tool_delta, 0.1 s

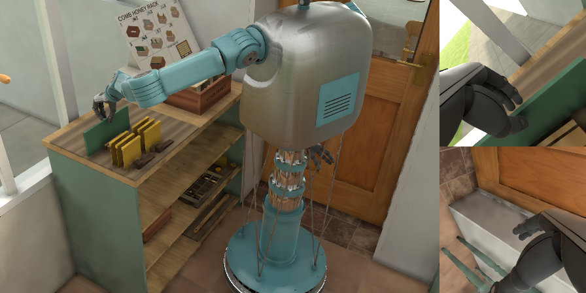R 506 1214 1573, 54 52 -66, 63 27 73, 96, tips 15 -12 123, 21 106 124, 4 106 125. L -402 902 1428, -5 100 3, 86 6 -51, 19, tips 15 -30 124, 24 -64 125, 6 -64 125. Base. Camera 1822, 2 58 81, 100 -3 0

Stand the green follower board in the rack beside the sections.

L501500503500500500499t500500500i500500500m500500500 B500500500
